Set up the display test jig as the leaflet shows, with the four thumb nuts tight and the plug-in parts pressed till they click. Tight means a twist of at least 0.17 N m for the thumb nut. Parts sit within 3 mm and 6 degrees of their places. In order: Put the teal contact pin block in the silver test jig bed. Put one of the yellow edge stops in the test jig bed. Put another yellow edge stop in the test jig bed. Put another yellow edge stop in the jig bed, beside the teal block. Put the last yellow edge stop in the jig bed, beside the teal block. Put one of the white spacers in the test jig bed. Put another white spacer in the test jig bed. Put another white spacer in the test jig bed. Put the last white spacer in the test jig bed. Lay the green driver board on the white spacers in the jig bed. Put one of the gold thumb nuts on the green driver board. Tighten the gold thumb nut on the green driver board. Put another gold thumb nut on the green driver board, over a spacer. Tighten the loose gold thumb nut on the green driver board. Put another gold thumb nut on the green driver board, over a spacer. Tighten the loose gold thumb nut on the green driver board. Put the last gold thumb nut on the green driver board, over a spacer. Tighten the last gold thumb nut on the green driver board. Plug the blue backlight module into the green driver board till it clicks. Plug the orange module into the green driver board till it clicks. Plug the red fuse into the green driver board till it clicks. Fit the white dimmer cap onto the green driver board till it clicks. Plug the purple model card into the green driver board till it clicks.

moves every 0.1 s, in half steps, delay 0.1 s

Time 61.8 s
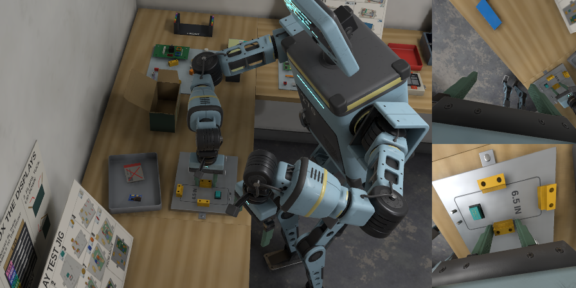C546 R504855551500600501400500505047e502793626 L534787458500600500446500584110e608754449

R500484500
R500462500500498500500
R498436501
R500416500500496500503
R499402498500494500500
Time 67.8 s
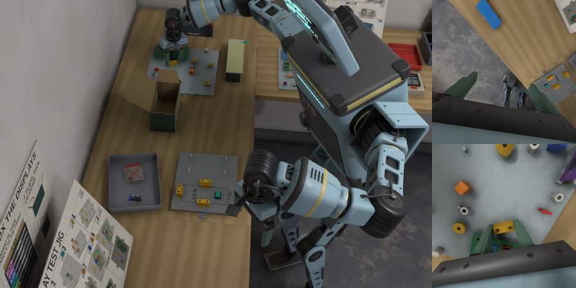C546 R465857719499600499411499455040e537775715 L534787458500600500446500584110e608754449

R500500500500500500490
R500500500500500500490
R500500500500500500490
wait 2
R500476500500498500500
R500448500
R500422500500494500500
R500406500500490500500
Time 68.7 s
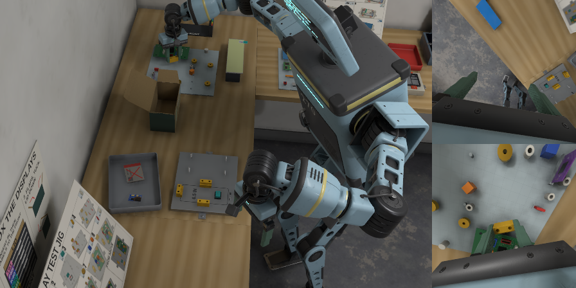C546 R465847719499600500412499452039e540773717 L534787458500600500446500584110e608754449

R500394500500488500500
R498392501500488500500
R500390497500488500500
R504394489499486498500
R512408464502486499500
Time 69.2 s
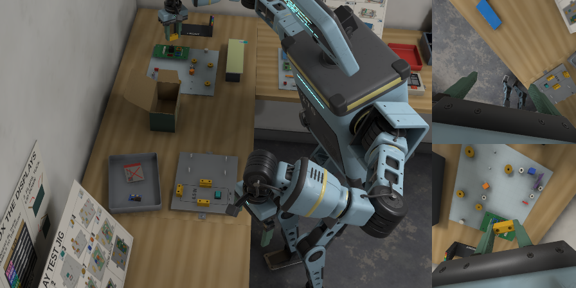C546 R465818718498600499418498442039e543769718 L534787458500600500446500584110e608754449

R518426435502488499500
R526456413500488500500
R531482400499488498500
R534498395499488498500
R536502394499486498500
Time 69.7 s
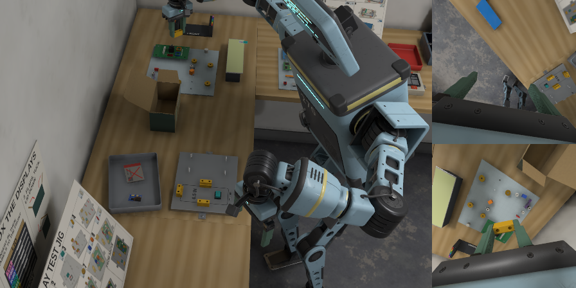C546 R473807696498600500425499433039e545767719 L534787458500600500446500584110e608754449

R536502394499486498500
R535502392497488500500
R535502392497488500500
R535502392499486498500
R535500392499486498500
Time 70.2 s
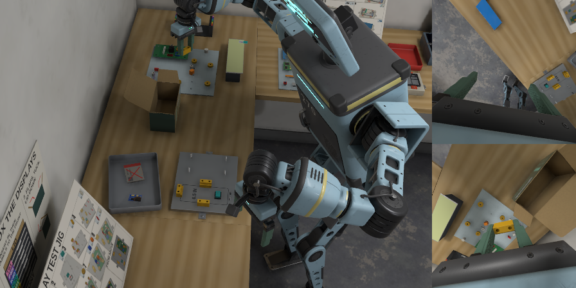C546 R482807667498600500434499425039e539769717 L534787458500600500446500584110e608754449

R536500394500488500500e451506473
R534500395500488500500
R533498394500488500500
R534502395499488498500
R534500395499486498500
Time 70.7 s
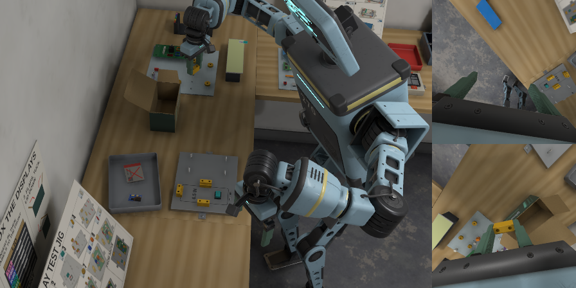C546 R492807639499600500443499418039e524771706 L534787458500600500446500584110e608754449

R534500395499486498500
R534500395500488500500e435504426
R536500394498488501500
R536500394498486501500
R534500395499486498500e448486408
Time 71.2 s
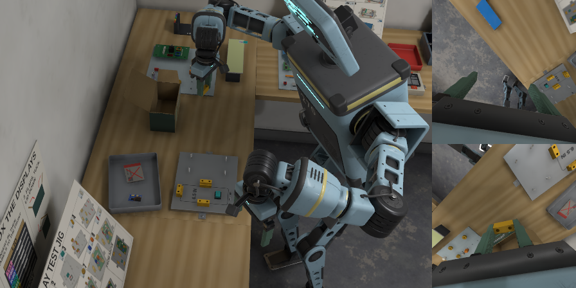C546 R501807611498600500454499411039e507773684 L534787458500600500446500584110e608754449

R534500395499488498500e454478402
R534498395500488500500e460482397
R534500395500486500500e468476396
R534498395498486501500e476474397
R534500395498488501500e483484394
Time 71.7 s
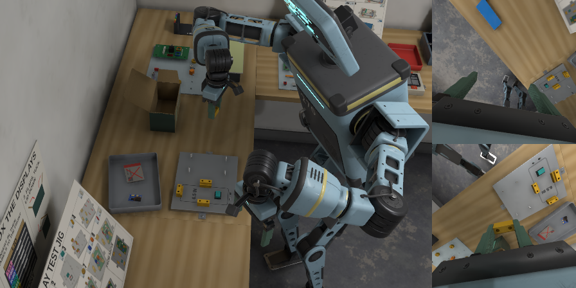C546 R509807585499600500464500407039e499768662 L534787458500600500446500584110e608754449

R534500395499488498500e492492389
R534500395499488498500
R534500395498486501500
R536504397498486501500
R534520401500488500500
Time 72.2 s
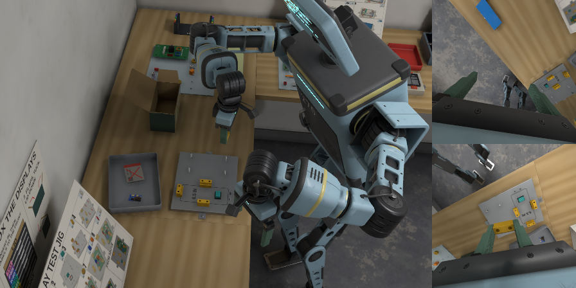C546 R520807554499600500477500403039e499765627 L534787458500600500446500584110e608754449

R530540412500488500500
R521570438498486501500
R510594465497486500500
R502608487499488498500
R500608497500488500500
